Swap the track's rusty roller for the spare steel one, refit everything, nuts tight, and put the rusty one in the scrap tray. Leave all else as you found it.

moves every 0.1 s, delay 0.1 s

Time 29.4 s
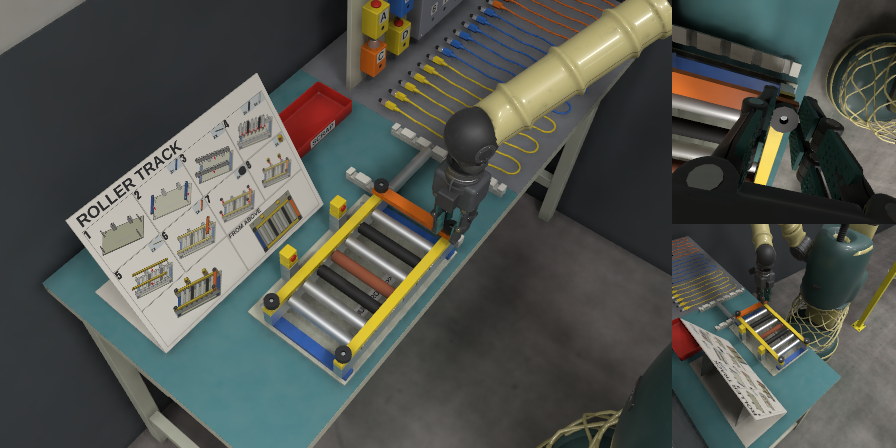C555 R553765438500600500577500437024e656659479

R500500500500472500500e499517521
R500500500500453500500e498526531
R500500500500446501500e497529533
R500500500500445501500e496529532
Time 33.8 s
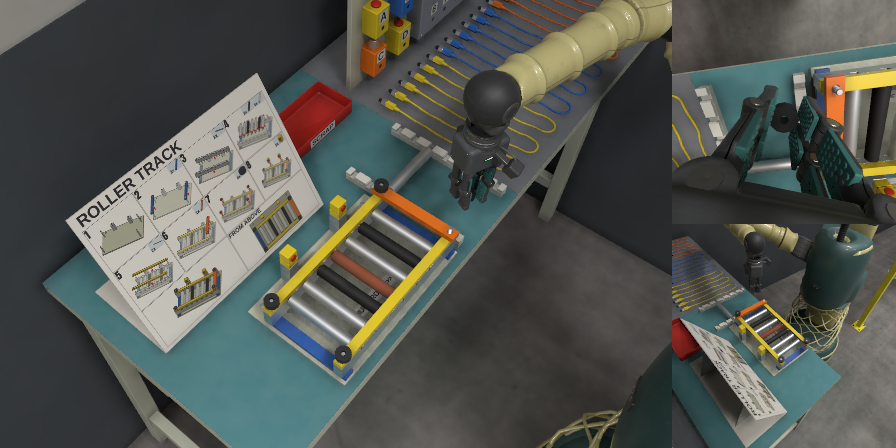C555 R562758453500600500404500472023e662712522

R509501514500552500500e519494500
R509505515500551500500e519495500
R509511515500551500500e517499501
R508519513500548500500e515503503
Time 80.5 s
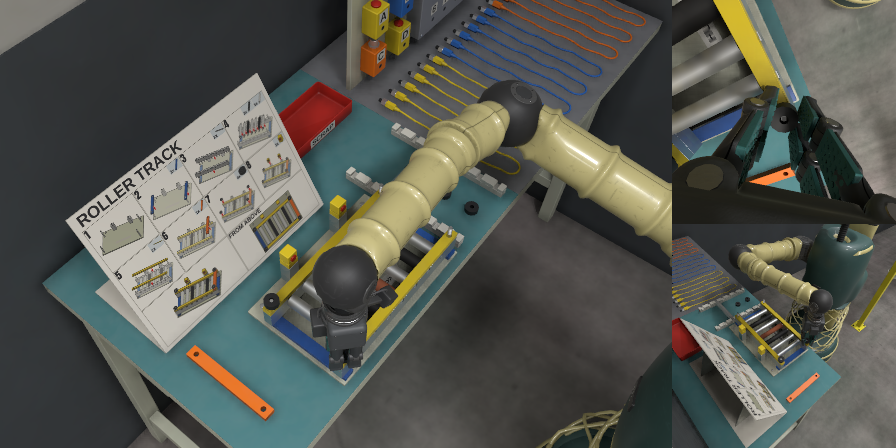C555 R505768377500600500536500407023e576732473

R500501501500483500500
R500500500500496500500
R500500499
R500500499500514500500e500500500
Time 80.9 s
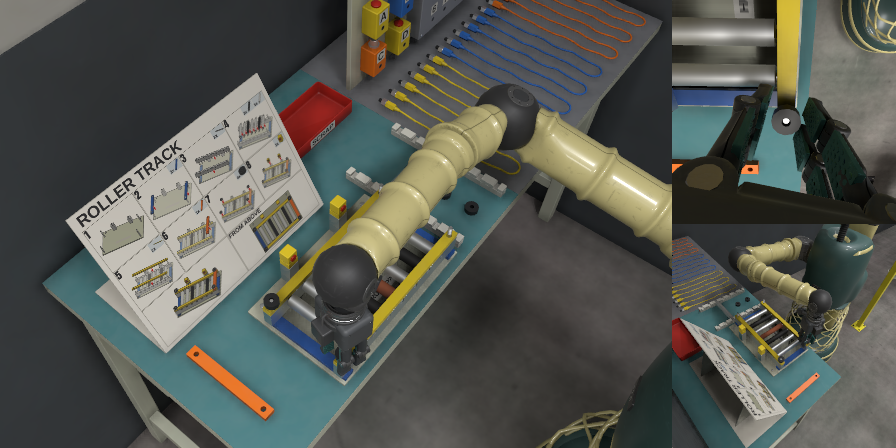C555 R505769378500600500559500419034e576732473

R500500499500536500500
R501500499500549500500e503489500
R501499500500552500500e504490501
R500500500500552500500e504488500
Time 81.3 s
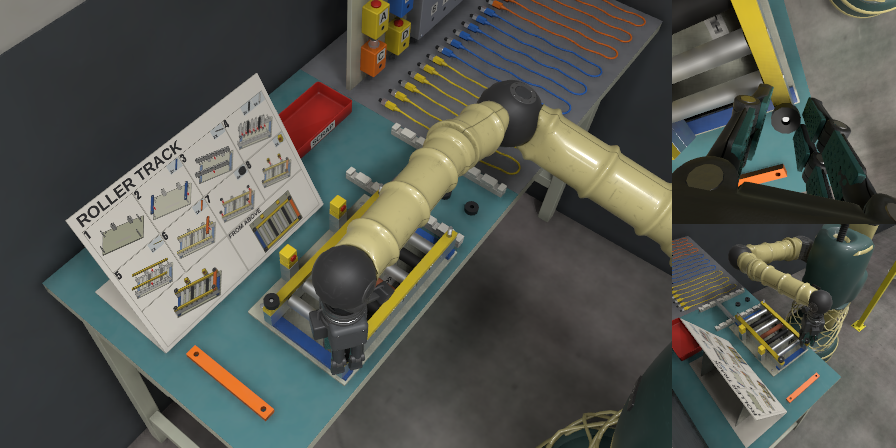C555 R505769377500600500508500400034e577729473

R500499500500553500500e504486499
R500499500500553500500e505486500
R500499500500552500500e505486499
R500500500500552500500e505485499
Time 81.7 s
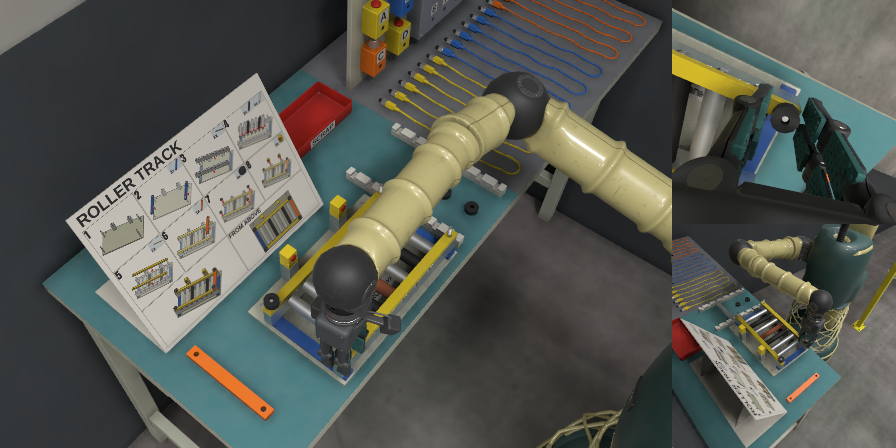C555 R505769378500600500434500425034e579723472

R500499499500553500500e505484498
R500499500500553500500e506483498
R500499500500552500500e506484498
R500500500500552500500
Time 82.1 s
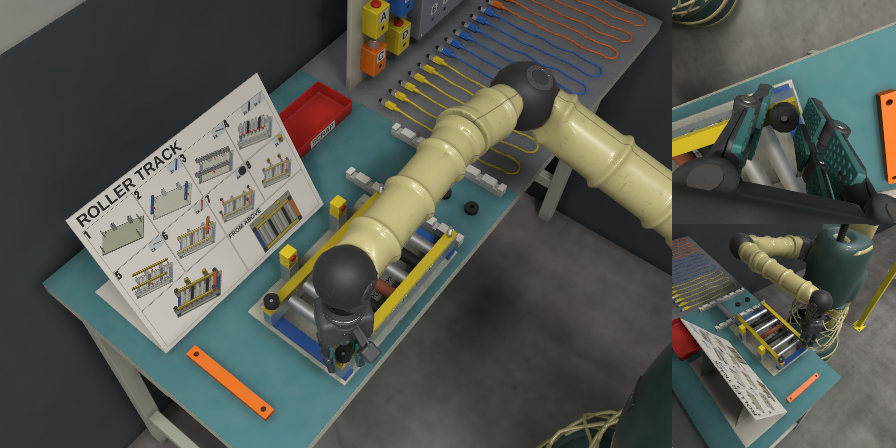C555 R505769378500600500400500494034e581715471

R500500500500553500500e506482496
R500499499500553500500e506484496
R500499500500552500500
R500499500500552500500e507480494
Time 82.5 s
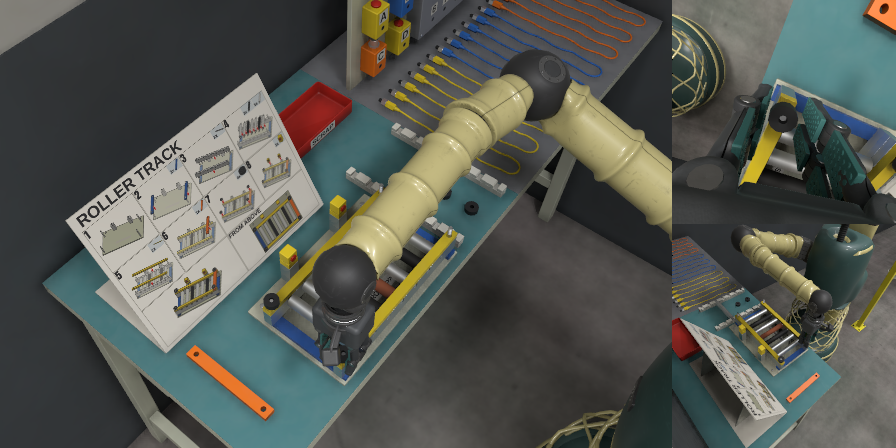C555 R505769378500600500426500568034e584707469

R501499499500552501500e507482495
R500500499500552500500
R500500499499553500500e508478490
R500498499500555500500e508479490
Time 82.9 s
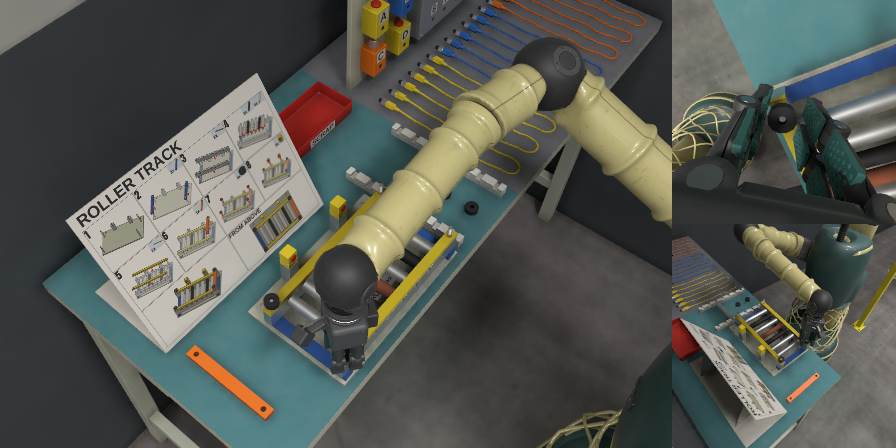C555 R505769378500600500496500600034e587698465

R500499501500555500500
R500499500500555500500e509476487
R501499499500555500500
R500500500499555500500e510476483
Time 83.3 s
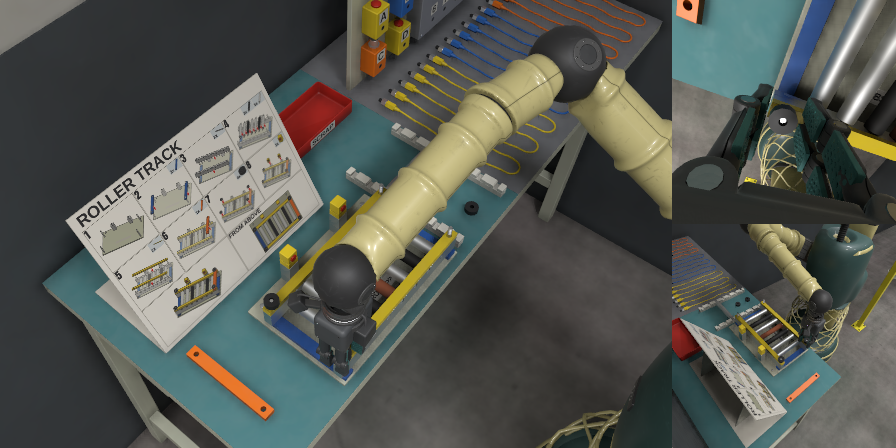C555 R505769377500600500572500570034e591687459

R500499500499555500500e510477483
R500499500500555500500e510476480
R500499499500555500500e511474476
R500500499500554500500e511475474
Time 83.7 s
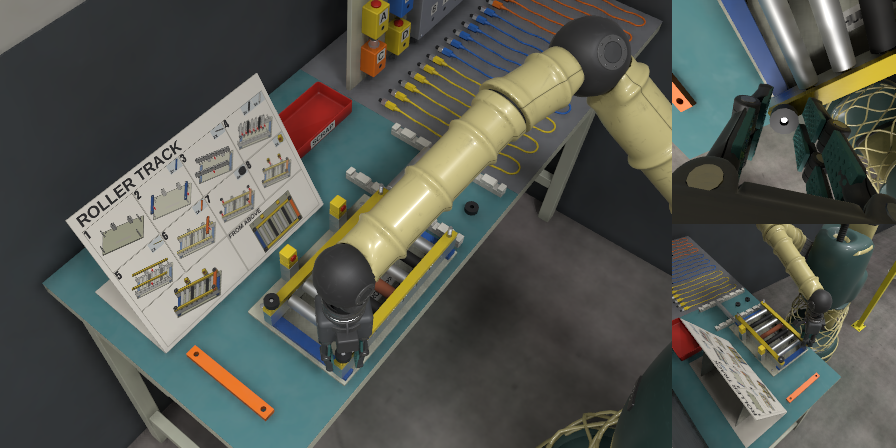C555 R505769378500600500600500493034e595677450

R500499500500538500500
R500499500500516500500
hold
hold
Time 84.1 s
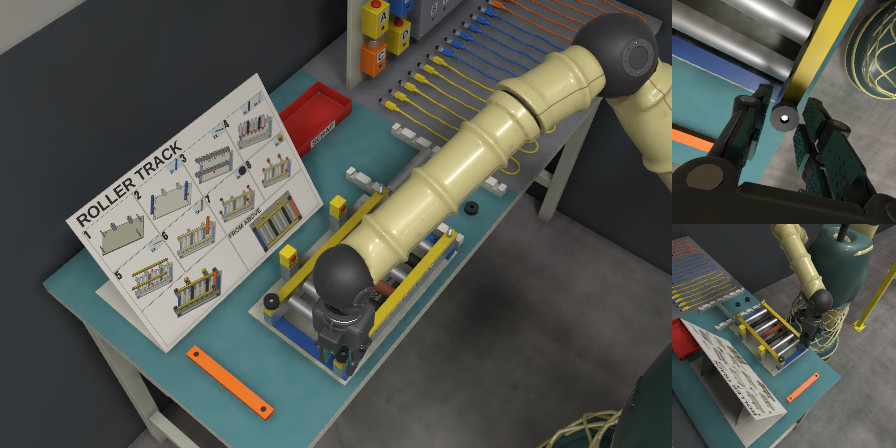C555 R505769378500600500587500450034e597672444

R501500500500500500480
hold
R500500500
hold
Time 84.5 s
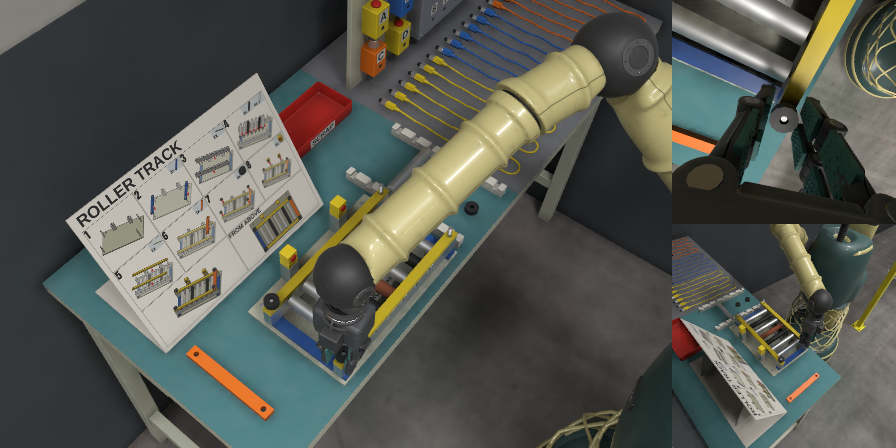C555 R505769378500600500587499450023e597672445

R500500499500499500500
R500500500500483501500e496509511
R500500500500461501500e492519522
R500500500500448500500e489525525
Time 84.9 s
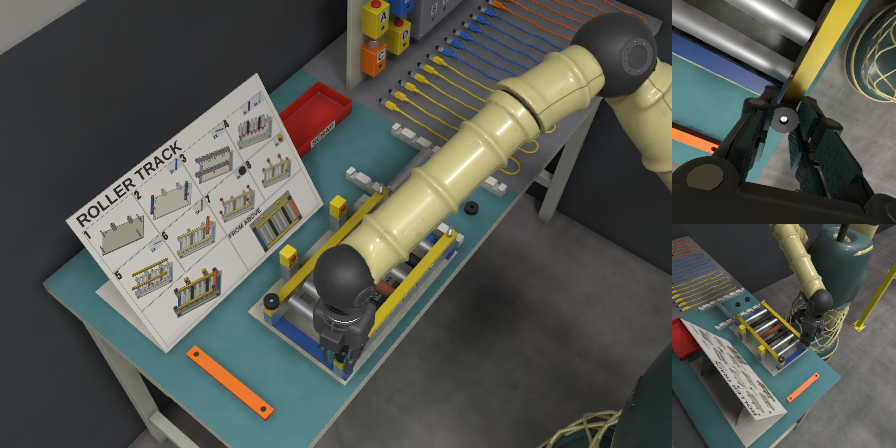C555 R505769378500600500594500467023e596676449

R500500500500445500500e489527525
R500500500500445500500e489527523
R500500500500444500500e489526521
R500500500500444500500e490526519
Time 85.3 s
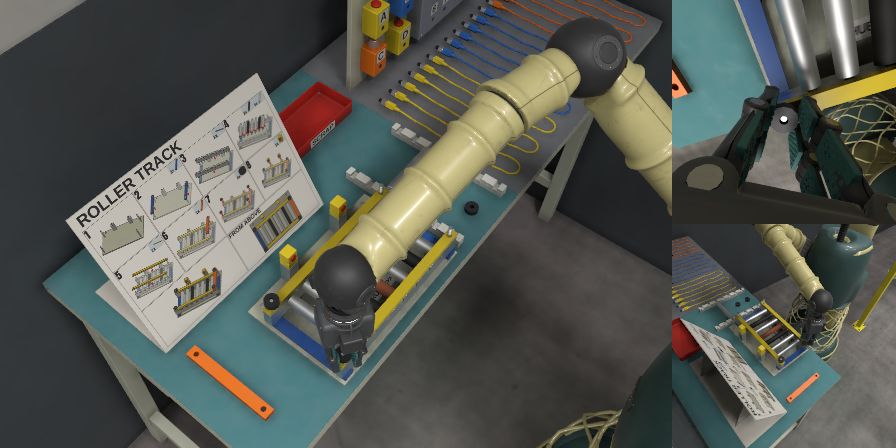C555 R505769378500600500588500547022e591687459

R500500500500445500500e491526517
R500500500500445500500e491526515
R500500500500445500500
R500500501500446500500e491523512
